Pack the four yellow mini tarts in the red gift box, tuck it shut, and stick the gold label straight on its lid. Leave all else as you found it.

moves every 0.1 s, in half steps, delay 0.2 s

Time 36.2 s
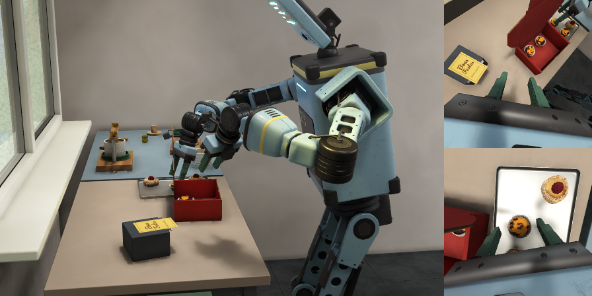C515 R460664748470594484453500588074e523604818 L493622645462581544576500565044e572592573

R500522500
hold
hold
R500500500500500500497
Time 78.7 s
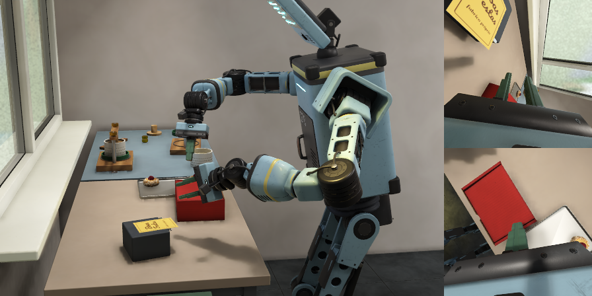C515 R474639724490591459403500523000e516581814 L472640646416537540475409532028e578610577

L519506444516474520500
L517506444516474520500
L515508448516472518500
L511514460516472518500
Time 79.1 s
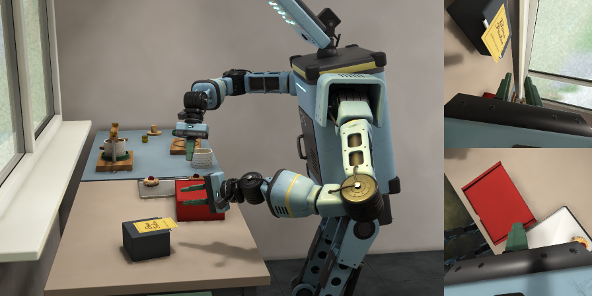C515 R473639724490591459403500523000e516581814 L475641634406521527484403517028e594622582

L507520476516476518500
L502518488512482514500
L500514496508486510500
L498508500504492506500
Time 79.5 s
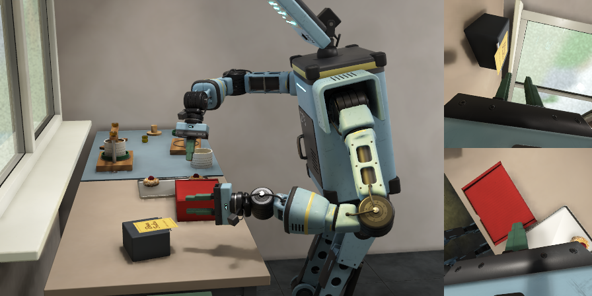C515 R474639724490591459403500523000e516581814 L478644625400504508496400502028e608645605

L498504500
hold
hold
hold
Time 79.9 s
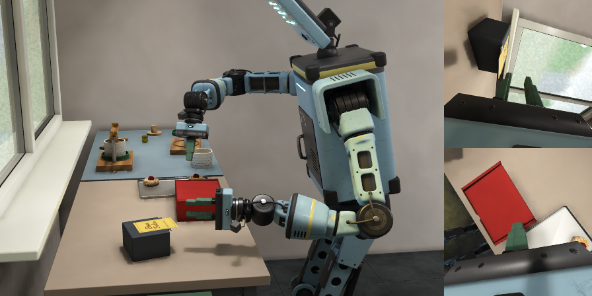C515 R473639724490591459403500523000e516581814 L478646625400500504500400500028e609648611

hold
hold
R502500500
hold
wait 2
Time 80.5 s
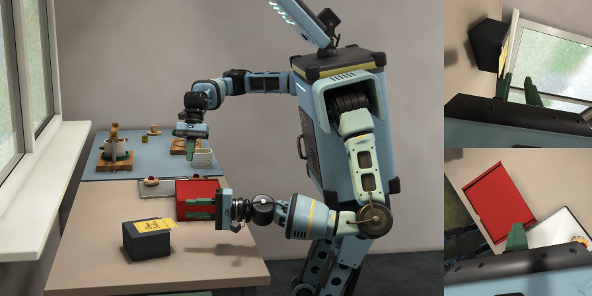C515 R474639724490591459403500523000e516581814 L478646625400500504500400500028e608648611

L496514500
L492530500
L484544500
L476548499
R500498500 L468538499
